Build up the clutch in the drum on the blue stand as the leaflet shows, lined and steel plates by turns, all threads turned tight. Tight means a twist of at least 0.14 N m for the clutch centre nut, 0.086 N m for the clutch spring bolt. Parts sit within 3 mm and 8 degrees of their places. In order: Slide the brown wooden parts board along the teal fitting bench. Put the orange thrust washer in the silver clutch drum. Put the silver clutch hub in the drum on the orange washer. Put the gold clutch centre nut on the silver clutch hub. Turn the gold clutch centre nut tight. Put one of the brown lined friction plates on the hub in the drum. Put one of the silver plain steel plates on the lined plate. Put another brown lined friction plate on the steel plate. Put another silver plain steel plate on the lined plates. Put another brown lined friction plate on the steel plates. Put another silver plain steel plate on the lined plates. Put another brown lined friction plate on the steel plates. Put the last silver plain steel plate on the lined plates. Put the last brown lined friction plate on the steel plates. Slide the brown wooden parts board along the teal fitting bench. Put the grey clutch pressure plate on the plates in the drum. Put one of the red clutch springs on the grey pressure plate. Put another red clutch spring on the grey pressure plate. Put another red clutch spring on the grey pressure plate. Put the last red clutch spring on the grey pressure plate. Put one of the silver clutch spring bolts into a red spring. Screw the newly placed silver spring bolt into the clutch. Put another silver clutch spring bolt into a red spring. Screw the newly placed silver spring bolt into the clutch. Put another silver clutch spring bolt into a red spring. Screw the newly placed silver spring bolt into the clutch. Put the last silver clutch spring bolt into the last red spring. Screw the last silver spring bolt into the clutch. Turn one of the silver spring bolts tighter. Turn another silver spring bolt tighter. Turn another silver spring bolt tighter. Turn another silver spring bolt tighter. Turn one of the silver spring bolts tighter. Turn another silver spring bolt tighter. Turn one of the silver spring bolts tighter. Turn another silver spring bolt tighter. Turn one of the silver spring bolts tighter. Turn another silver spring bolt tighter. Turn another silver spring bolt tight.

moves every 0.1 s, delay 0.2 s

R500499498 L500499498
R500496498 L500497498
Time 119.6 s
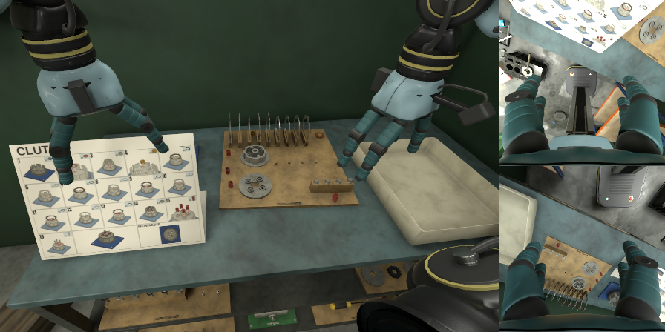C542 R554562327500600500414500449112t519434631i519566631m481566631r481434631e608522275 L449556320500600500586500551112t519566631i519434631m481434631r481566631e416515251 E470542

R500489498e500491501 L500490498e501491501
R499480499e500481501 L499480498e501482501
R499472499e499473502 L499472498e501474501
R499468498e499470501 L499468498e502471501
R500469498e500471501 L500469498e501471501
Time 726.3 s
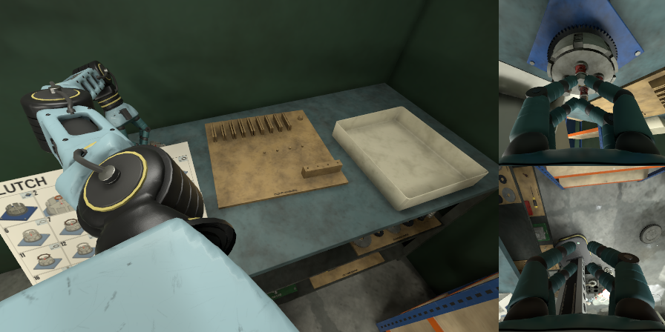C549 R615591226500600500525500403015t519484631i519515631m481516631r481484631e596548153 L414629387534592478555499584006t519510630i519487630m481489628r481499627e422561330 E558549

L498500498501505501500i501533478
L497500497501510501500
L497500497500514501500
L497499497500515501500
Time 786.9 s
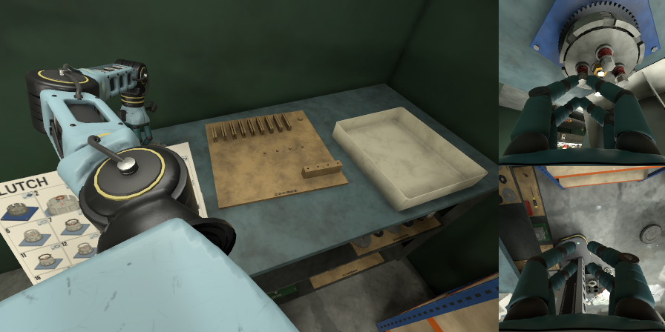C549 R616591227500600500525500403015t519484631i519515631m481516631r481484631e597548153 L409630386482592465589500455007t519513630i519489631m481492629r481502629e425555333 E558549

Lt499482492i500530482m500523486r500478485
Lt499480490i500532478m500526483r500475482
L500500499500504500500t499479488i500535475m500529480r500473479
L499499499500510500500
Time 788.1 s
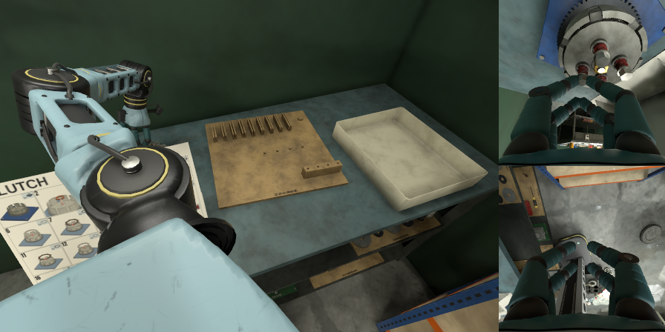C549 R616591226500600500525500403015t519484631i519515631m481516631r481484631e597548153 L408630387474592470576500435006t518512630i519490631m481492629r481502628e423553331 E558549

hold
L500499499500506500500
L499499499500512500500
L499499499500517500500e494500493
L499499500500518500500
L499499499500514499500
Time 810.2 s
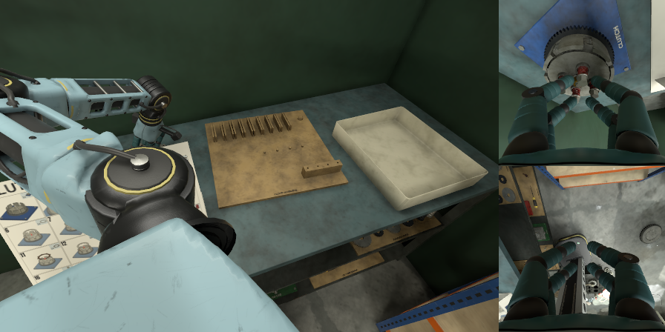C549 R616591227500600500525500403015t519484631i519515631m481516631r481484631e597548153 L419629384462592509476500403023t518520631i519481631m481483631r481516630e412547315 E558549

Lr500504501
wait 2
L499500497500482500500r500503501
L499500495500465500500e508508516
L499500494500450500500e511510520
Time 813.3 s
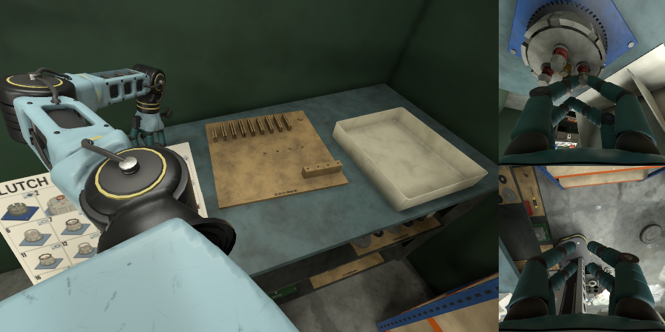C549 R616591227501600500525500403015t519484631i519515631m481516631r481484631e597548153 L421630380478592467584501446006t519513630i519491630m481485630r481493623e420553327 E558549

L501499500500513499500
L501500500
hold
hold
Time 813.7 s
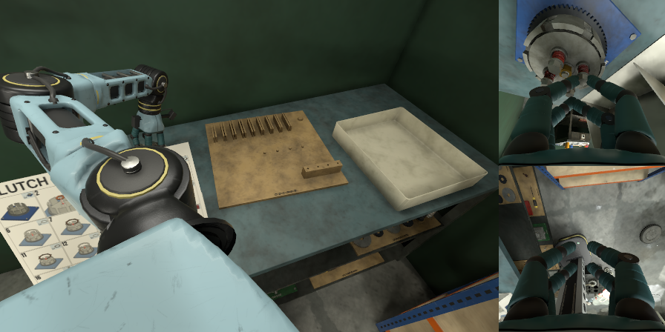C549 R616591227501600500525500403015t519484631i519515631m481516631r481484631e597548153 L420630380474592470576500436006t520513630i519490631m481485630r481493623e419552327 E558549

hold
L501500500500507499500
L501500500500512499500
hold
L501500500
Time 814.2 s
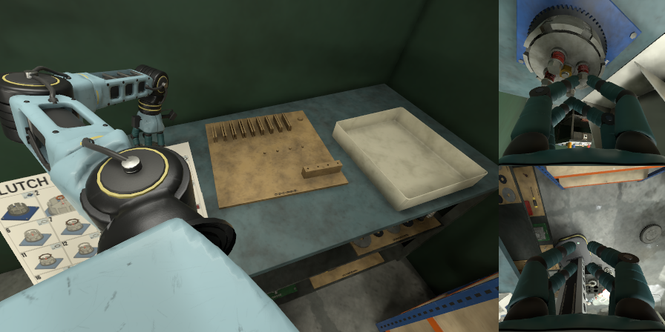C549 R616591227500600500525500403015t519484631i519515631m481516631r481484631e597548154 L420630380474592471575500433006t520513630i519490631m481485630r481493623e419552326 E558549

hold
hold
hold
L501499500t499489495i500519490m500517492r500492494
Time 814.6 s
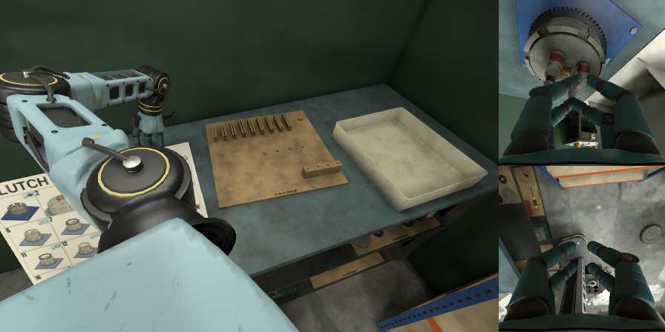C549 R616591227500600500525500403015t519484631i519515631m481516631r481484631e597548154 L420630380472592472570500429006t520513629i519490631m481485630r481493623e419552326 E558549

Lt500499500i500499500m500499500r500499500
Lt500502500i500498500m500498500r500502500
L501499500t500504500i500496500m500497500r500504501
L500499499501502500500m500501500
L500498499
L499489499501500500500t500499500m500503500
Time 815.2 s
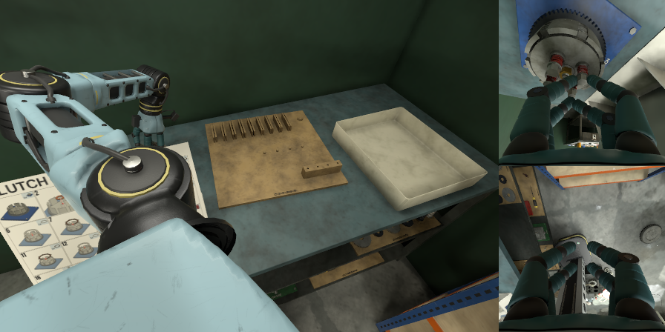C549 R615591227500600500525500403015t519484631i519515631m481516631r481484631e597548153 L420630381472592473569500428013t520515630i519486631m481482630r481495623e418552326 E558549

L500480500501496499500t500499500i500497500m500501500r500512503
L500479503502486499500t499500501m500499500r500516505e498502499
L500484505503476498500t499502501i500497500r500517505
L499491508503468498500i500498500r500513504
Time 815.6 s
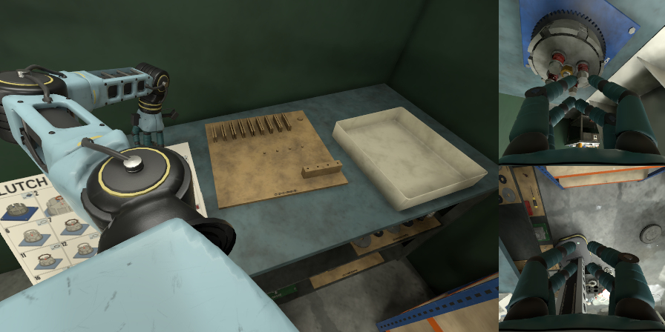C549 R615591227500600500525500403015t519484631i519515631m481516631r481484631e597548153 L420626381472592473570500429015t520516630i519484631m481484631r481501625e418551325 E558549

L499497509503465498500r500509503
L499500509502464498500
L499501509501463499500
L499501509500463499500
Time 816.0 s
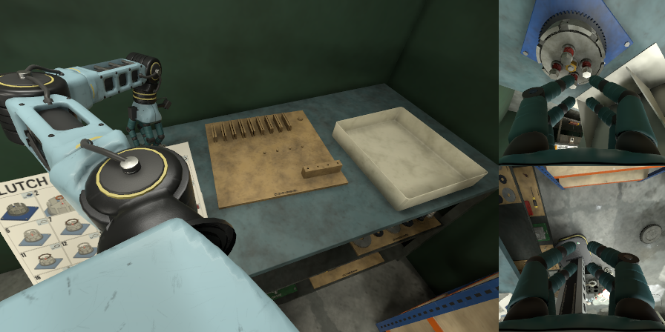C549 R616591227500600500525500403015t519484631i519515631m481516631r481484631e597548153 L420624383484594469589500455020t519518631i519482631m481482631r481516630e420553327 E558549

L499501509498463500500e516508517
L499503509497463500500e518509518
L500505509496465500500
L500511507497473500500
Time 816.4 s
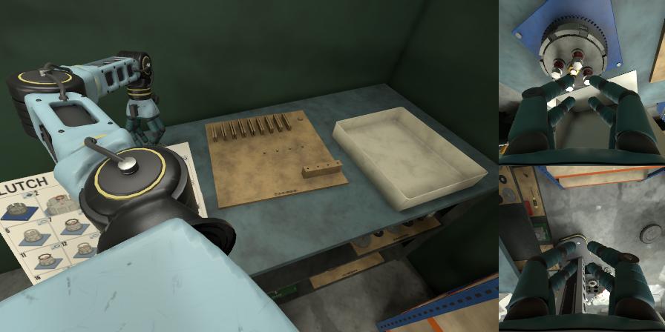C549 R615591227500600500525500403015t519484631i519515631m481516631r481484631e597548153 L421624386498593464600499493020t519518631i519482631m481482631r481518631e424555332 E558549

L500516504498483501500
L499514501
L499509500
hold
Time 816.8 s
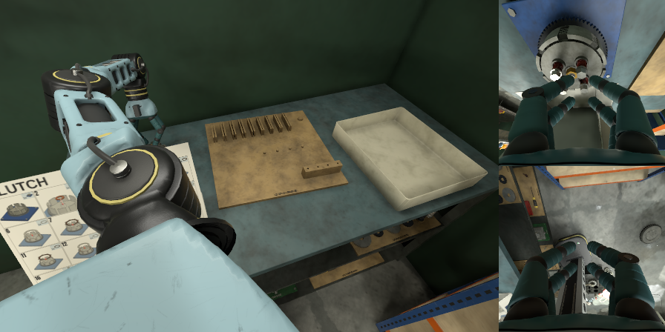C549 R615591226500600500525500403015t519484631i519515631m481516631r481484631e597548153 L421628388509592462598500521020t519518631i519482631m481482631r481518631e430557337 E558549

hold
hold
hold
L500499499500496500500t500496500i500505500m500504500r500496500
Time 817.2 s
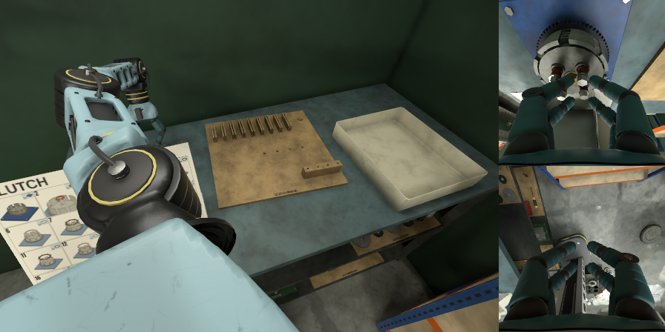C549 R615591226500600500525500403015t519484631i519515631m481516631r481484631e597548153 L421630389509592462597500523020t519518631i519482631m481482631r481518631e431557338 E558549

L501499499500492500500
Lr500496500
L500499499501495500500t500501500i500505500m500504500r500496500
Li500499500m500504500r500496500
Li500500499r500496500
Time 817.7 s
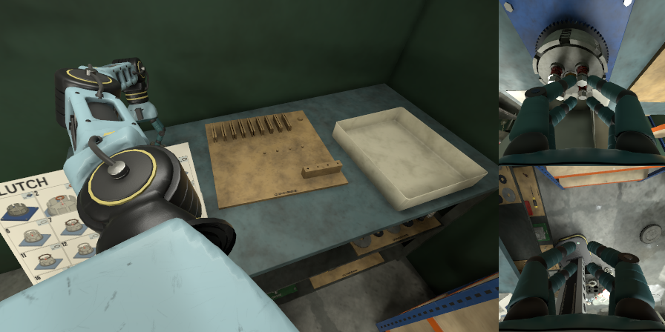C549 R615591226500600500525500403015t519484631i519515631m481516631r481484631e597548153 L421630389511592462596500529013t519515631i519485631m481486631r481514631e431557338 E558549

Lm500504500r500496500
Lm500504500r500496500
Lr500496500
Lt500501500i500499500m500504500r500496500
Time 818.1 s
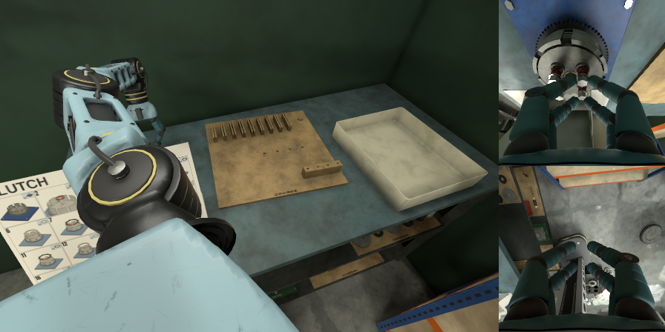C549 R615591226500600500525500403015t519484631i519515631m481516631r481484631e597548153 L421630389511592463595500530015t519516631i519485631m481490631r481510631e430557337 E558549

Lm500504500r500496500
Lm500502500r500499500
Lt500491497i500513495m500512494r500487494
Lt500496501i500504501m500503500r500497500
Lt500497501i500500501
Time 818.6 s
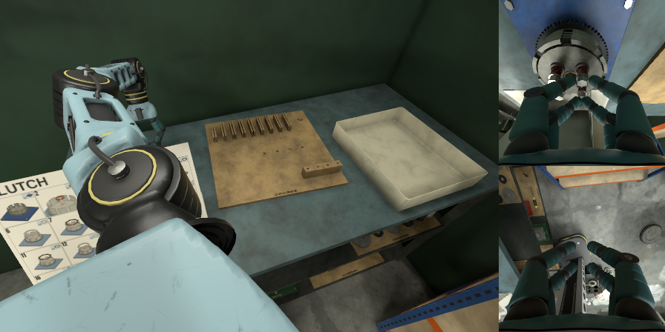C549 R615591226500600500525500403015t519484631i519515631m481516631r481484631e597548153 L421630389511592463595500530014t519516630i519486630m481493631r481506631e430557337 E558549

Lt500496499i500508497m500510496r500489495
hold
Lt500495498i500510497m500511495r500488495
Lm500511495
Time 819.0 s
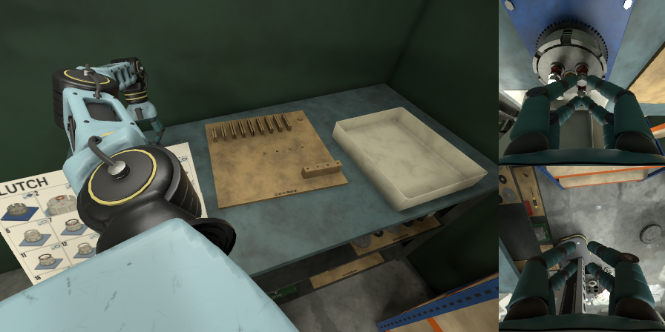C549 R615591227500600500525500403015t519484631i519515631m481516631r481484631e597548153 L421630389511592463595500530008t519513630i519488631m481495631r481506632e430557337 E558549

Lt500494498i500511496m500513494r500487494
Lt500493497i500512495r500485493
Lt500492497i500513494m500515493r500484492
Li500514494m500516493r500483492
L500500499500501500500t500491496i500516493m500517491r500482490
L499500498500505500500t500490496i500517492m500518490r500480490
L499500498500511500500i500518492m500519490r500479489
L498500498500515500500t500489496i500519491m500520489r500478488
L498500498500517500500i500521490m500521488r500476487
L498500498500513500500t500489495i500523488m500521487r500474485
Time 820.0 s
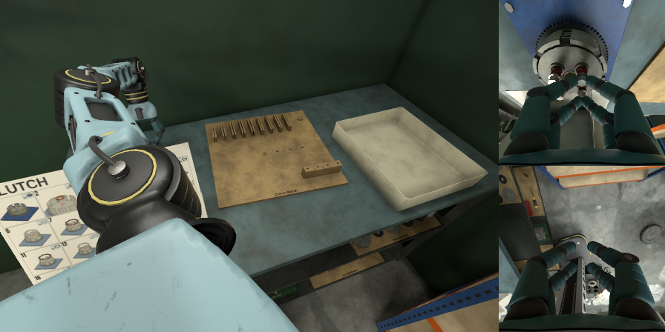C549 R615591226500600500525500403015t519484631i519515631m481516631r481484631e597548153 L421630389509592462597500524008t519511630i519487631m481496631r481506632e431557338 E558549

Li500525487m500522487r500472484
Lt500489495i500527485m500522486r500471483
Li500529484m500522486r500469482
Lt500488494i500530483m500523485r500468481
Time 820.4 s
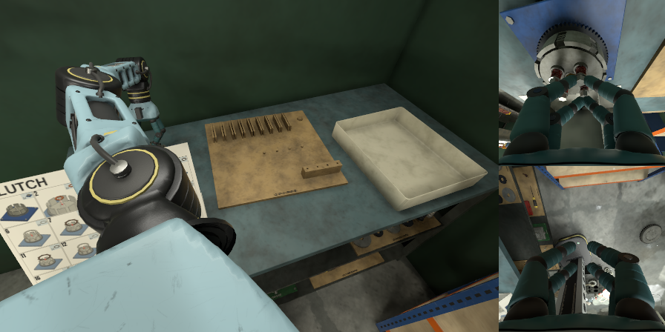C549 R615591226500600500525500403015t519484631i519515631m481516631r481484631e596548153 L421629389505592461599500513007t519510630i519486631m481499630r481509633e431556338 E558549

Lt500487494i500531482m500523484r500467480
Lt500490495i500524487m500519488r500473485
Lt500497499i500509497m500506497r500490497
L498500498t500501500i500499500m500499500r500501500
Lt500503500i500497500m500496500r500503500
L498500498t500505500i500495500m500495500r500505499
Lt500509500i500492499m500486500r500511497
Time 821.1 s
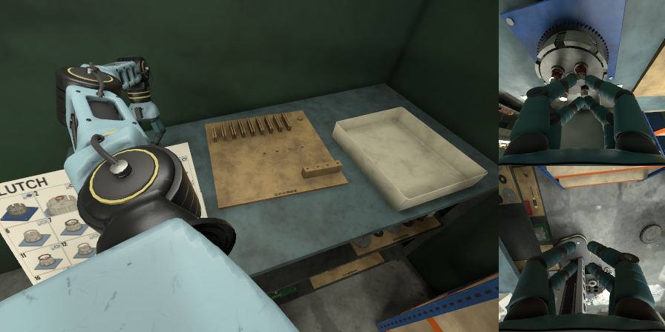C549 R615591226500600500525500403015t519484631i519515631m481516631r481484631e596548153 L420629389505592461599500512011t519512630i519485632m481497630r481511633e431556338 E558549

L499498498t499510501i500495500m500486501
L500488499501498501500t499505501i500499500r500506499
L500479499502494502500t500499501r500501500
L500477500504485506500i500502500r500498500
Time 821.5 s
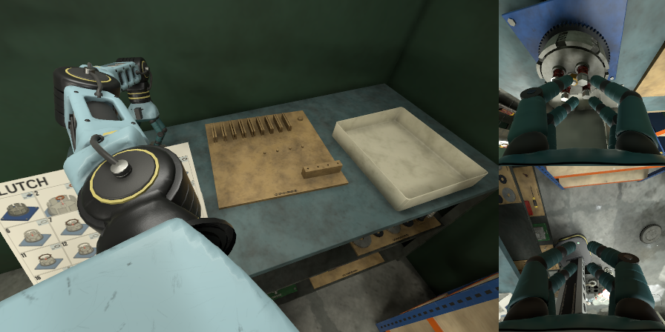C549 R615591226500600500525500403015t519484631i519515631m481516631r481484631e597548153 L420629389504592461599500512026t518522631i519479631m481484631r481520631e430556337 E558549

L499482500507475510500e480496483
L499490500509467513500t500499500m500499500e478498479
L499495501510463513500e480499480
L499498501510461513500e482499479
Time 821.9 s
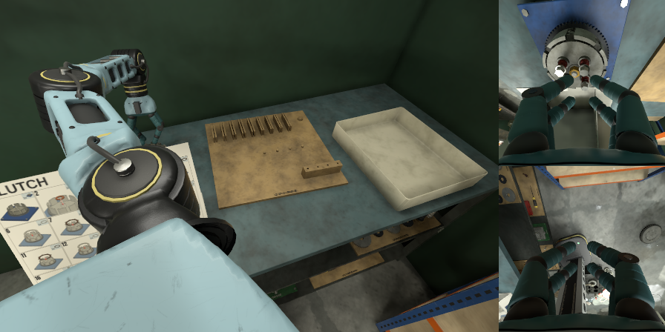C549 R615591226500600500525500403015t519484631i519515631m481516631r481484631e597548153 L420624389504595468594508532021t519519631i519481631m481482631r481519631e424555333 E558549

L500498501511460511500
L500499501511459510500
L500499501511459509500
L500499501511459507500
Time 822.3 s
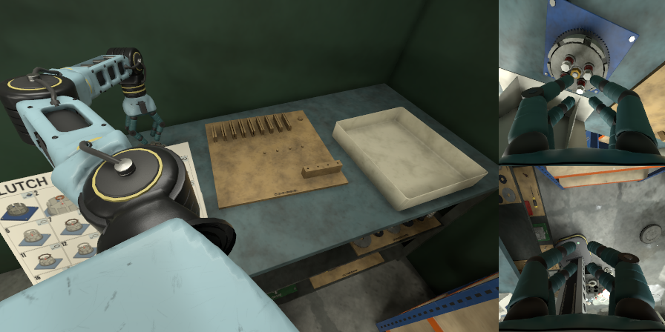C549 R615591227500600500525500403015t519484631i519515631m481516631r481484631e597548153 L420623390502598480571513569021t519519631i519481631m481481631r481519631e419554326 E558549

L500500501511459506500e488500482
L499500501511459505500
L499500501512459504500
L499499501512459502500
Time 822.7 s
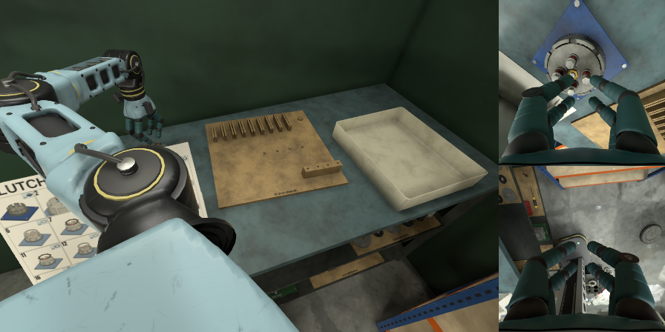C549 R616591227500600500525500403015t519484631i519515631m481516631r481484631e597548153 L420623391500600492534508594021t519519631i519481631m481481631r481519631e415553321 E558549

L500499500512459501500e490501481
L500499500512459499500
L500500500512459498500
L499500501513459497500
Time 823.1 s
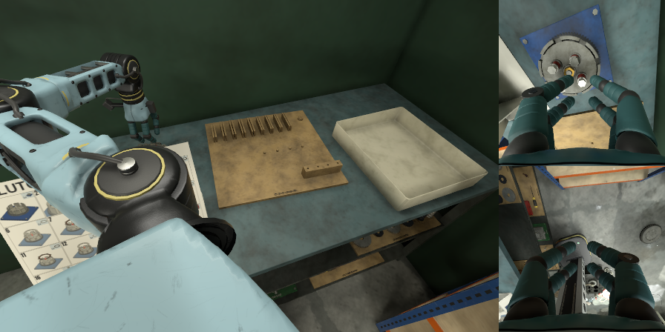C549 R616591227500600500525500403015t519484631i519515631m481516631r481484631e597548153 L420624392498600504491496599021t519519631i519481631m481481631r481519631e412553315 E558549

L499500501513459496500e492503482
L499500501513459495500
L499500501513459493500
L500500501513460492500
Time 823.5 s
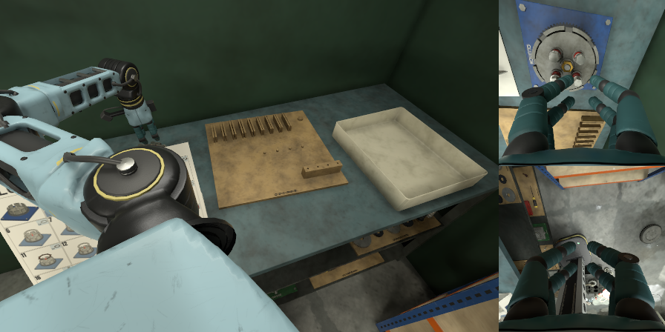C549 R616591227500600500525500403015t519484631i519515631m481516631r481484631e597548153 L420623393497598517449484584021t519519631i519481631m481481631r481519631e409553310 E558549

L500500501513460490500e495507485
L500500501513461489500
L500500502514461488500
L499501501514462487500
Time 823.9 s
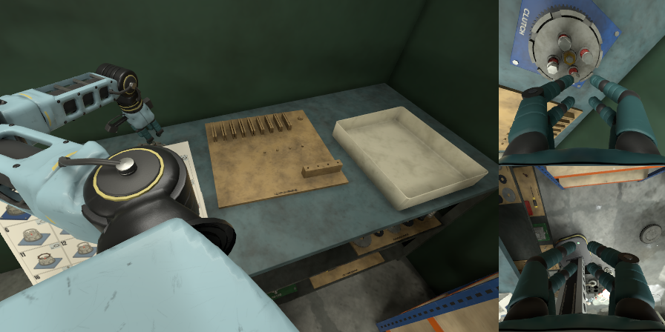C549 R616591227500600500525500403015t519484631i519515631m481516631r481484631e597548153 L420624394496596529417480553021t519519631i519481631m481481631r481519631e408555305 E558549

L499500501514462486500e496512482
L499501501514462485500e497510485
L500502501513464484500e497498488
L500510501510473487500e499490498
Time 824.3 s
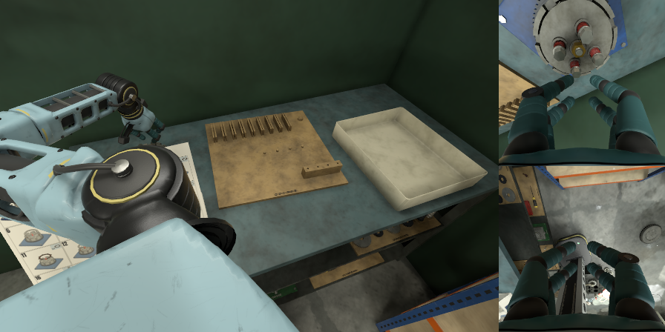C549 R616591227500600500525500403015t519484631i519515631m481516631r481484631e597548153 L419624395494591541401488512021t519519631i519481631m481481631r481519631e406558300 E558549

L500517500507482491500e500486504
L500516499
hold
hold
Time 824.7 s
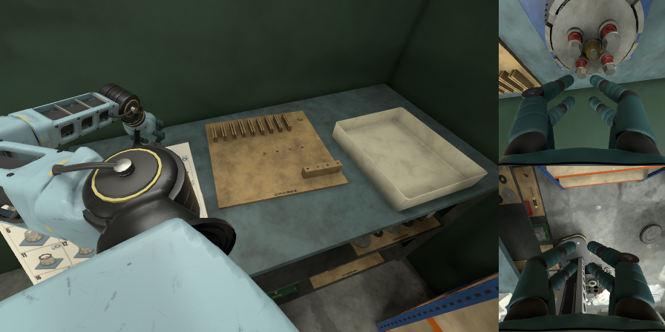C549 R616591227500600500525500403015t519484631i519515631m481516631r481484631e597548153 L420628396493588548401499487021t519519631i519481631m481481631r481519631e406555300 E558549

hold
L500500499
hold
Lt500495500i500506500m500505500r500495500
L499500499500498500500e500495501
L499499499500495500500t500495500m500505500r500495500e501495504
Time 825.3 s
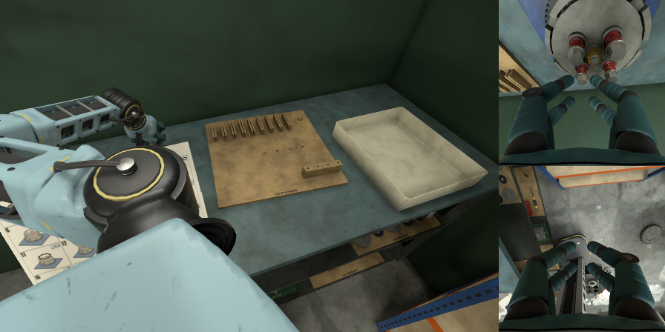C549 R616591227500600500525500403015t519484631i519515631m481516631r481484631e597548153 L420629396493587548401500486020t519518631i519482631m481482631r481518631e406554300 E558549

Lt500494500i500506500m500505500r500495500e501495504
Lt500499500i500501500m500505500r500495500
Lm500505500r500495500
Lt500501499m500505500r500495500
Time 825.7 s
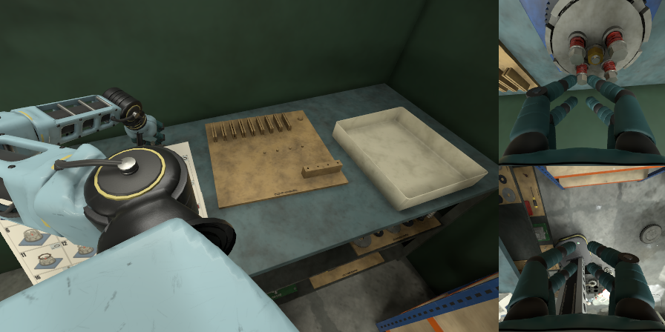C549 R616591227500600500525500403015t519484631i519515631m481516631r481484631e597548153 L419629396491587548402500482011t519513632i519486632m481487631r481513631e406553301 E558549

Lm500505500r500495500
Lm500505500r500495500
Lt500494498i500509497m500506497r500494497
Lt500493498i500510496m500507496r500493496
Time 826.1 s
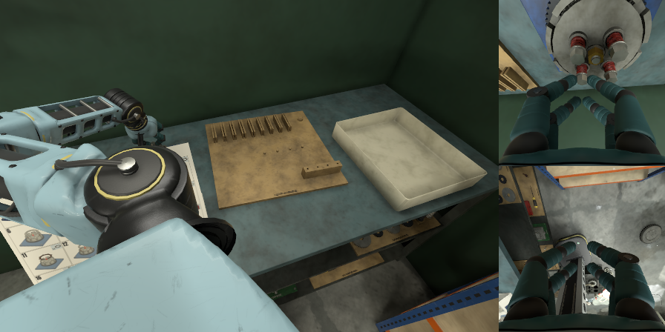C549 R616592227500600500525500403015t519484631i519515631m481516631r481484631e597549153 L419630396491588548402500482013t519515631i519486632m481493631r481508631e406553301 E558549

Lt500493498i500510496
Lt500493498i500510496m500508496r500493496
Li500512496m500509496r500491496
Lt500492497i500513495m500510495r500490495
Lt500491497i500514494m500511495r500489495
L500500498500501500500t500490496i500515493m500512494r500488494
Re500500501 L500500498500505500500i500516492m500513493r500487493e500492501
L500500499500510500500t500489496i500518492m500514493r500486493e501486503
L501500499500515500500t500488495i500519491m500516492r500485492
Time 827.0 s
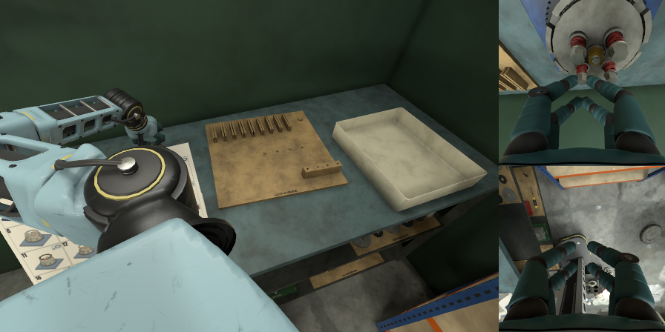C549 R616592227500600500525500403015t519484631i519515631m481516631r481484631e597548153 L419630396491587548402500482008t519512631i519488631m481494630r481506630e406553301 E558549

L501500499500516500500t500487494i500520490m500517491r500483491
L500500499501513500500i500521490m500518490r500482490
Lt500486493i500522488m500519489r500481489
Li500523488r500480489
